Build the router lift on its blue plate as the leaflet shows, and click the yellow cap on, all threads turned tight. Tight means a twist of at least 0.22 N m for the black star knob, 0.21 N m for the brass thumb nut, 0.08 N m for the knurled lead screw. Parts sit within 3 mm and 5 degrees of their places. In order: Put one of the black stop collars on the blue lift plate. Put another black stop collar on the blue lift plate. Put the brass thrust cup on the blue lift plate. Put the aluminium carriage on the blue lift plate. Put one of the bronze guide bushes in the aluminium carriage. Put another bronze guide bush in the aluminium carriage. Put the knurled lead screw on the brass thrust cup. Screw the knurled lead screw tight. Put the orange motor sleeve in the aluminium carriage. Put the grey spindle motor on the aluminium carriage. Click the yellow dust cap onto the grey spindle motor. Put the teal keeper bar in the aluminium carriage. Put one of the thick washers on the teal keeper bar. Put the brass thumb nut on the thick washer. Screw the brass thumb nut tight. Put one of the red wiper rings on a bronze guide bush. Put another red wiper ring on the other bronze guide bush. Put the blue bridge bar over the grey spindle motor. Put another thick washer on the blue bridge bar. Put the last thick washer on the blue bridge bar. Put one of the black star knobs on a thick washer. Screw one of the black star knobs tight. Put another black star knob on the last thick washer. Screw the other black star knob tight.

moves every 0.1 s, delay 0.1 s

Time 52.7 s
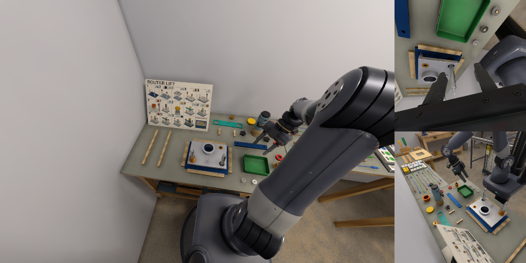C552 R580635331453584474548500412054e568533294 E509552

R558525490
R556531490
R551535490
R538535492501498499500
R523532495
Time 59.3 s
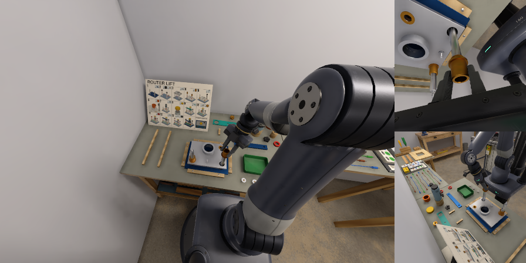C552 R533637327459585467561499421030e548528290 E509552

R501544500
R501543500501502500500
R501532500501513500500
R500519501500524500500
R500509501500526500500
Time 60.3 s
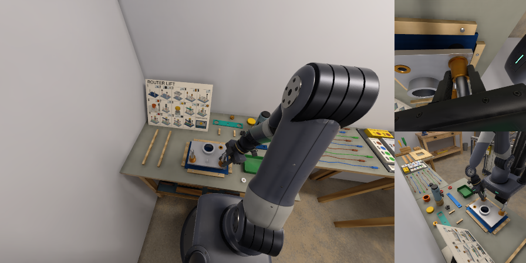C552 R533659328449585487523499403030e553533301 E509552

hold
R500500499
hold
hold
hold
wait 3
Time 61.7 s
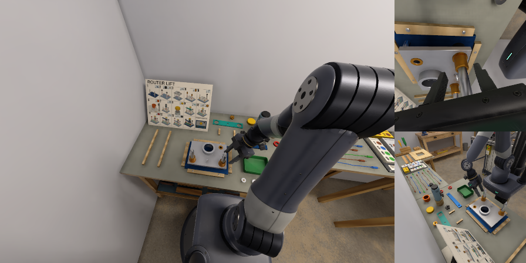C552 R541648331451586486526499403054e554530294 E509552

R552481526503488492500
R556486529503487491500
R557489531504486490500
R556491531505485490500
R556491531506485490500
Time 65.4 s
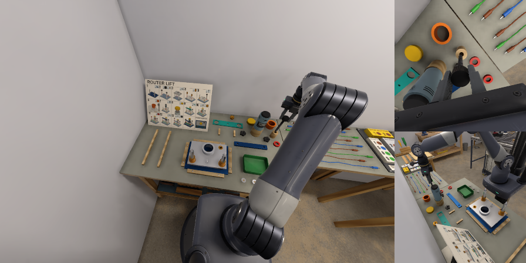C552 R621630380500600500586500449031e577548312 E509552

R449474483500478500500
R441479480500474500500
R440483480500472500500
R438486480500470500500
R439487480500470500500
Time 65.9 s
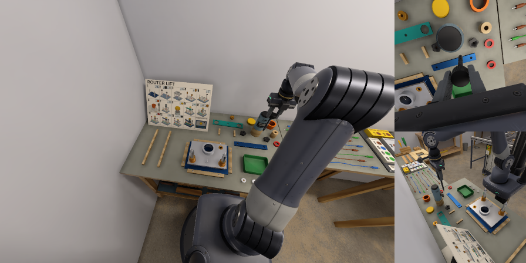C552 R594620372501600500600499490031e562535301 E509552

R439489480500469500500
R438491480501468501500
R438493480500469501500
R438494480500471501500
R438498480500473501500
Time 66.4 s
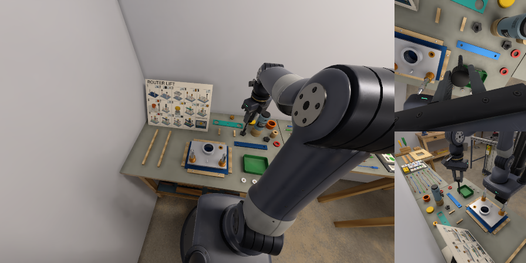C552 R560615361501600501588499548031e548526285 E509552

R441502481500476501500
R455510486500482501500
R471516491500489501500
R486512496500495501500
R497504499
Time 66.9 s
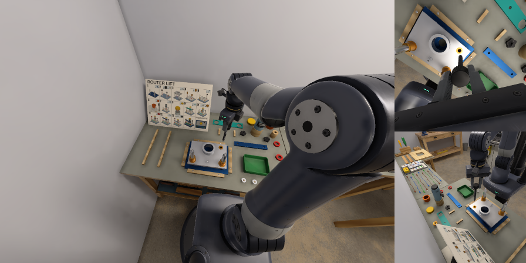C552 R536620354499600501567500575031e542524277 E509552

hold
R501499499500500500500
R500500499
R501507500
R501516500499500499500
R501526500
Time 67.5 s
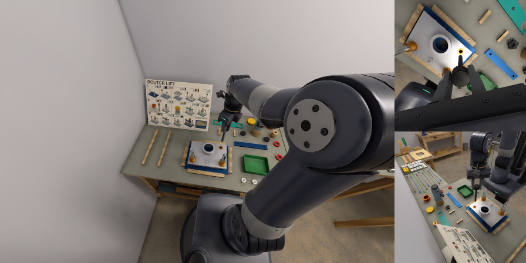C552 R535622354499600501566500575031e541525279 E509552

R500533499500500500500
R501527499
R501517499
R501512499
R500510499
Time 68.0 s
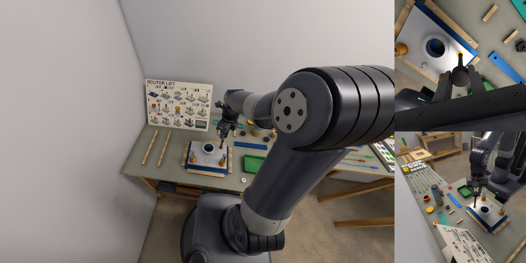C552 R535636354500600500566500575031e541527286 E509552

hold
R500501500
hold
hold
R501501500500523500500
R501501500500545500500
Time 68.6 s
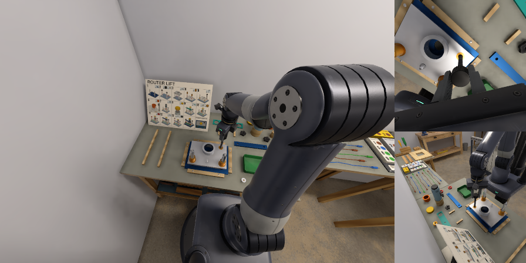C552 R535638354500600500566500575031e541527287 E509552

R501501499500553500500
R501501499500555500500
R500501499499555500500
R500500499499555500500
R500500499499554500500
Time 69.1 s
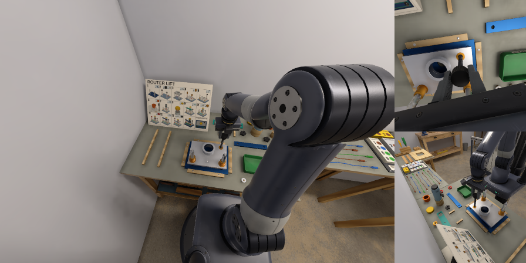C552 R536638354501600501599499490031e540527287 E509552

R500500499499555501500
R500500499499554501500
R500500499499554501500
R500500499500554501500
R500500499500554501500
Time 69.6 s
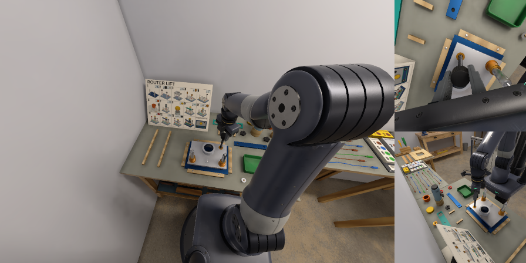C552 R536638354502600500533499406031e540527288 E509552

R499500499500554501500
R499500499500554501500
R499500500501553502500
R500500500501554501500
R500500500501554501500
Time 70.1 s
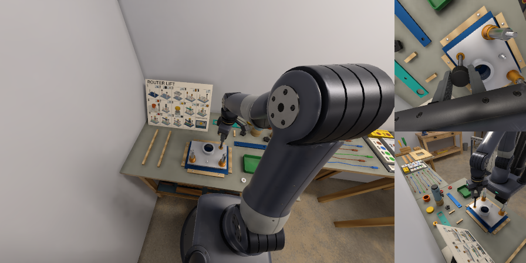C552 R536638353501600499436500423031e540527288 E509552

R500499500501550501500
R500499500501531500500
R500499500501511500500
hold
hold
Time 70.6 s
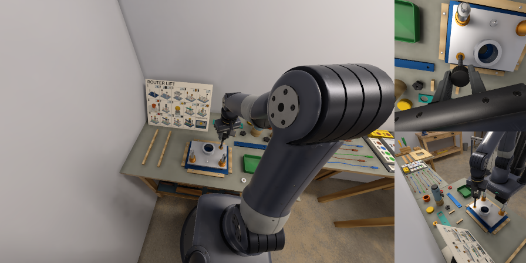C552 R536638353501600499404501472031e540527288 E509552

R500499500501500500510
hold
hold
hold
R501500500500487500500
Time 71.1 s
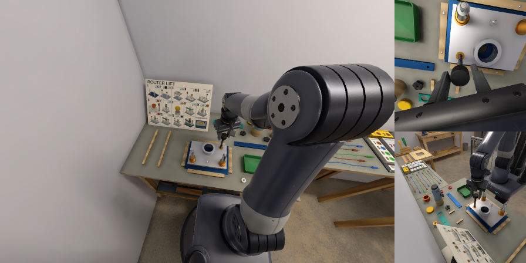C552 R536638353501600499404501472041e540527288 E509552

R501500500500466500500
R500499500500451500500
R500499499500447501500
R501499499500446501500
R501500499500446500500
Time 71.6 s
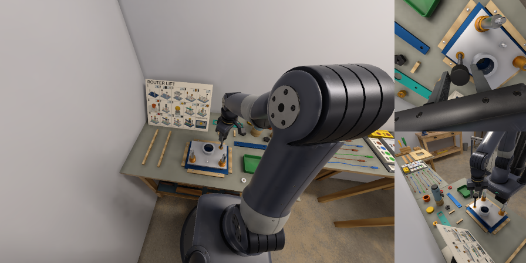C552 R535638353500600499449500414041e540527288 E509552

R500500500500445500500
R500500500500446500500
R501499499500447500500
R501499499500446500500
R501500500500446500500
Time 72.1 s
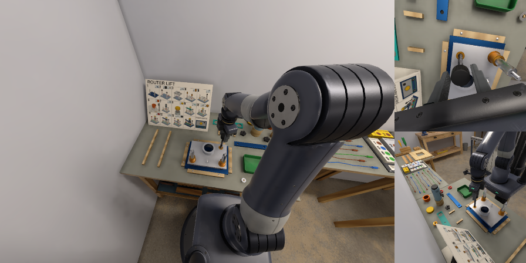C552 R536638353501600499548499412041e540527288 E509552

R500500500500446500500
R500499499500446500500
R501499499500446500500
R501500499500446500500
R501500500500446500500
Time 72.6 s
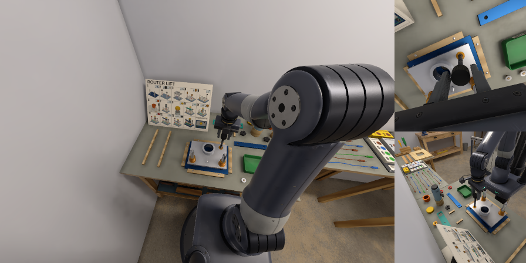C552 R536638353501600500599499485041e540527288 E509552

R500500500500446500500
R500499499500446500500
R500499499500446500500
R501500499500446500500
R501500500500446500500
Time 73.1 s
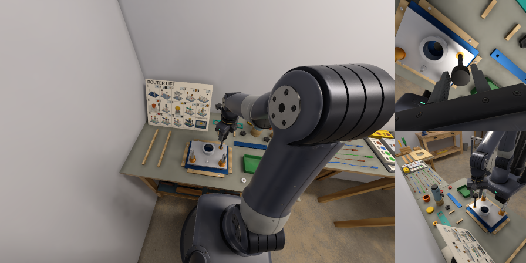C552 R535638353501600500555500583041e540527288 E509552

R501499500500446500500
R501499499500446500500
R500500499500446500500
R500500499500446500500
R501500500500447500500
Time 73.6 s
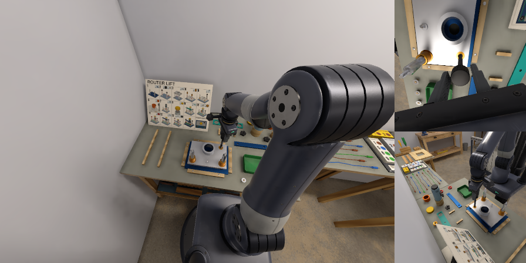C552 R535638353501600499457501590041e540527288 E509552

R501499500500446500500
R500499499500446500500
R500499499500458500460
R501500499500480500500
hold
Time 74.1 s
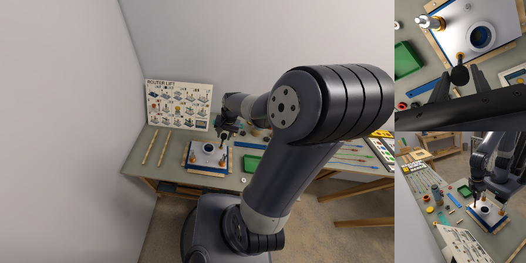C552 R535638353501600499403501524033e540527288 E509552

hold
hold
hold
R500500500500523500500
R500500500500546500500
R500500500501553500500
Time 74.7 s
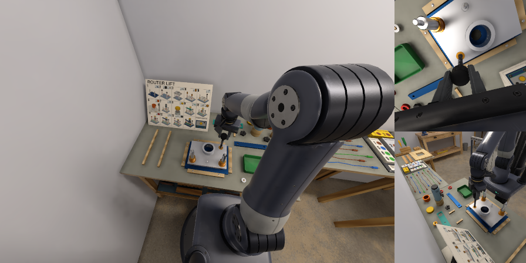C552 R536638353501600499411501545031e540527288 E509552

R501500500501554500500
R501500500500554500500
R500500500500554500500
R500500499501554500500
R501500500500554500500
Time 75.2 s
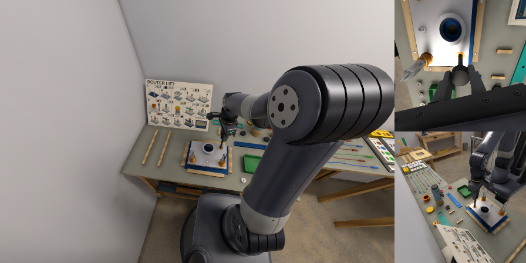C552 R535638353501600499503501600031e540527288 E509552

R501500500500554500500
R500500499500554500500
R500500499500554500500
R501500499500554500500
R501500499500554500500
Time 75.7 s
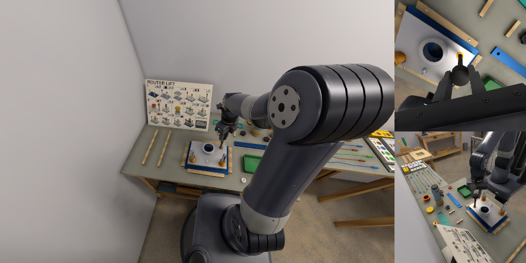C552 R535638353500600500582500558031e540527288 E509552

R500500499500554500500
R500500499500553500500
R501500499500554500500
R501500499499554500500
R500500499499554500500
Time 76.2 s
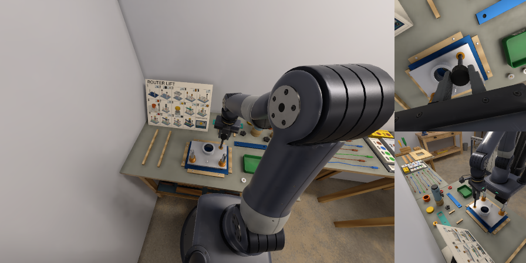C552 R536639353500600500587500451031e540527288 E509552

R500501499500554500500
R500501499500554500500
R500501499499554500500
R500501499500554500500
R500501499500555500500
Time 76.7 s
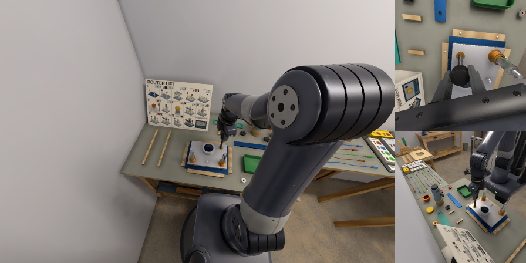C552 R536639353501600500503500400031e540527288 E509552

R500501500500554500500
R500501499500553500500
R500501499500554501500
R500501500500554501500
R500501500500550500500
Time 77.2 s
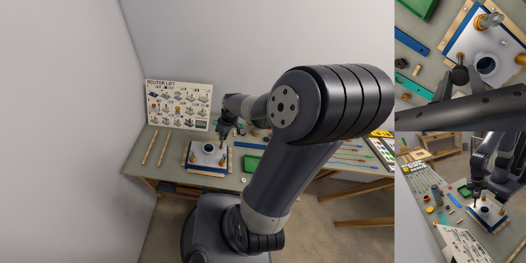C552 R536639353501600500422501438031e540527288 E509552

R500501499500532500500
hold
hold
hold
R500500500500500501510
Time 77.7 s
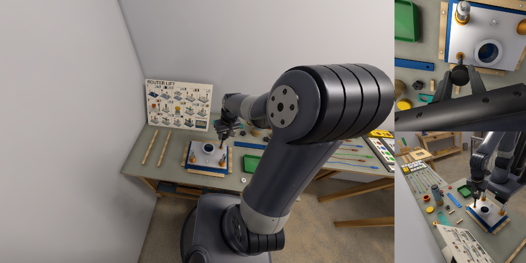C552 R536639353501600500404501472031e540527288 E509552

hold
hold
R501500499
R501500499500487500500
R501499499500466500500
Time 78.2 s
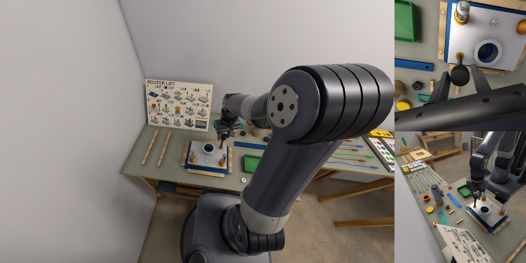C552 R536639353500600499407500464041e540527288 E509552

R501499500500451500500
R500500500500447500500
R500500499500446500500
R501499499500446500500
R501499500500446500500
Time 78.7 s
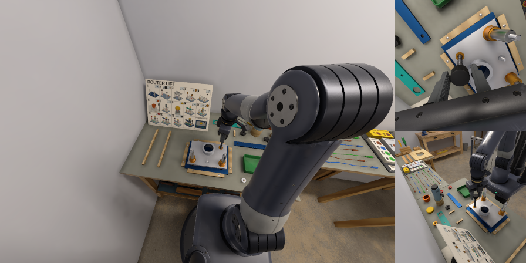C552 R536639353501600499468499405041e540528289 E509552

R500500500500446500500
R500500499500446500500
R501500499500446500500
R501499500500446501500
R501500500500446501500
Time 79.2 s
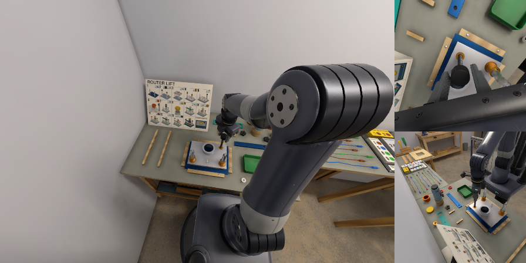C552 R536639354501600499572499431041e540527289 E509552

R500500499500447500500
R500500499500446500500
R501499499500445500500
R501499499500446500500
R500499499500446500500
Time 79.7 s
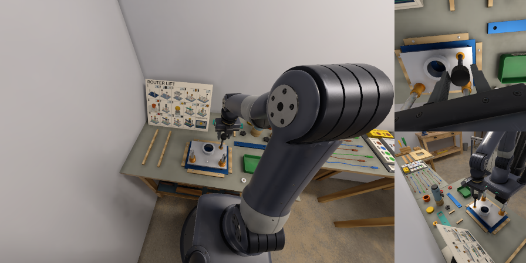C552 R536639353501600499599500516041e540527289 E509552

R500500500500446500500
R501500500500446500500
R501500500500446500500
R501499499500446500500
R500499499500446500500
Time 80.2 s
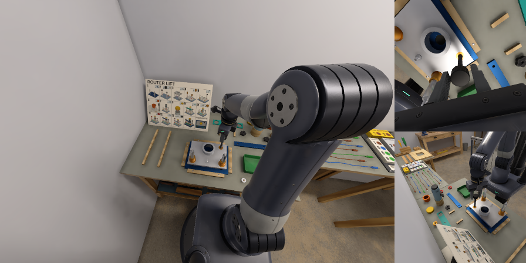C552 R536639354501600499537501593041e540528289 E509552

R500500499500446500500
R501500500500446500500
R501500500500446500500
R501499499500446501500
R500499499500446501500
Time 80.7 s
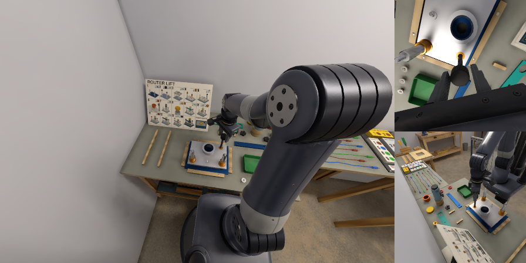C552 R536639353501600499432501573041e540528289 E509552

R500500499501447500500
R500500500501458500460
R501499500500479500500
hold
hold
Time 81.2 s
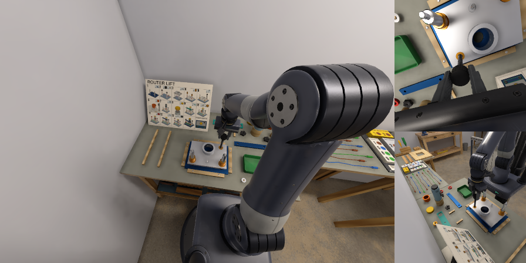C552 R536639354501600499403501523031e540527289 E509552

hold
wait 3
R500500499500523500500
R500500499500546500500
R500500499500553500500
R500500499500554500500
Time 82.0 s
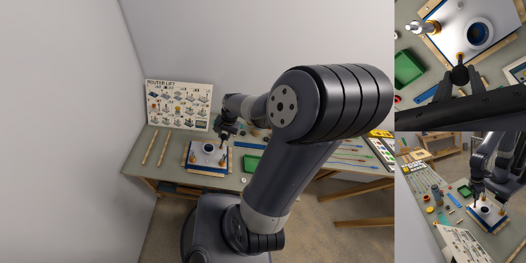C552 R536639353501600499416501554031e540528288 E509552

R500500499500554500500
R500500499500554500500
R500500499500554500500
R500500499500554500500
R500500499500554500500
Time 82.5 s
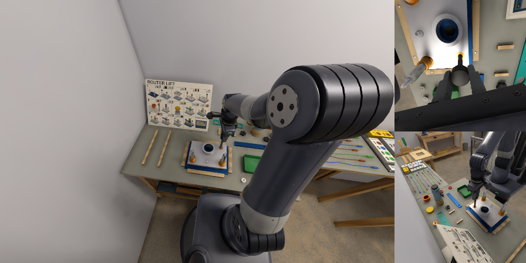C552 R535639353501600500514500599031e540528288 E509552

R500500500500554500500
R500500500500554500500
R500500499500554500500
R500500500500553500500
R500500500500554500500
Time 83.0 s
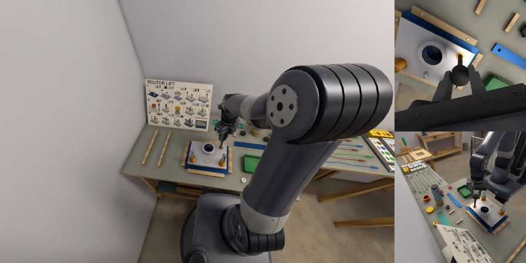C552 R535640353501600500592499540031e540528289 E509552

R501500500500554500500
R501500500500554500500
R500500499500554500500
R500500499500554500500
R501500500500554500500
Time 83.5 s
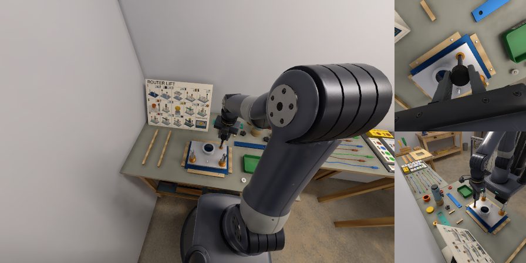C552 R535640353501600500581499442031e540528289 E509552

R501500500500554500500
R501500499500554500500
R501500499500554500500
R501500499500554500500
R501500499500554500500
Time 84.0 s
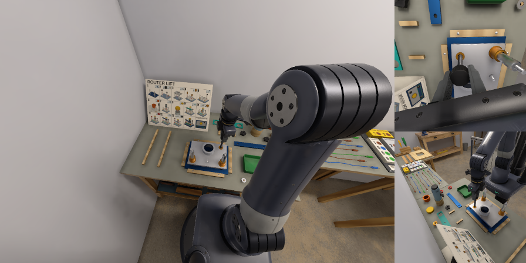C552 R536640353501600500492500400031e540528289 E509552

R501500499500554500500
R501500499500554500500
R501500499500553500500
R501500499500549500500
R500500499500531500500
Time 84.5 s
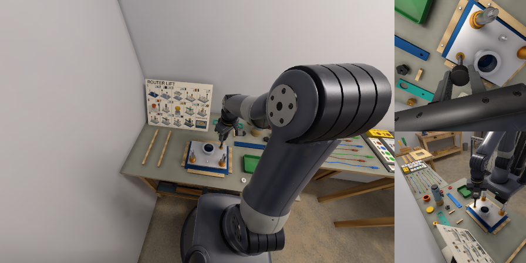C552 R536640353501600500416500446031e540528289 E509552

R500500499500511500500
hold
hold
R501500499500500500510
hold
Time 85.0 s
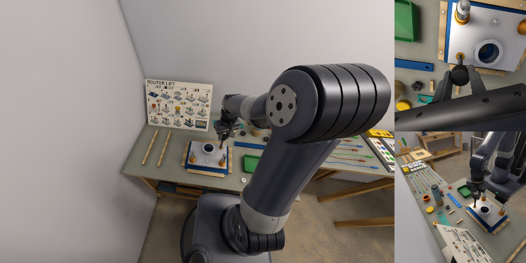C552 R535640353501600500404501471031e540528289 E509552

hold
hold
R500500500500496500500
R500500500500477500500
R500499500500457500500
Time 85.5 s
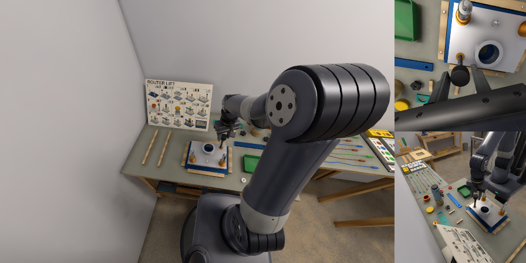C552 R535640353501600499410501457041e540528289 E509552

R501499499500448500500
R501499499500446500500
R501500499500446500500
R500500500500447500500
R500500500500446500500
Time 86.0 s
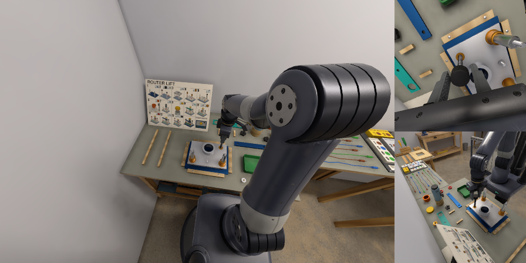C552 R536640353501600500477500403041e540528289 E509552

R501499499500445500500
R501499499500446500500
R501500499500446500500
R500500500500446500500
R500499500499446500500
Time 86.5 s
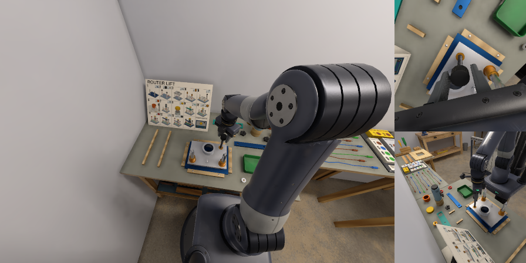C552 R536640353501600500579499439041e540528289 E509552

R501499499499447500500
R501500499500446500500
R500500499500446500500
R500500500500446500500
R501499500500446500500
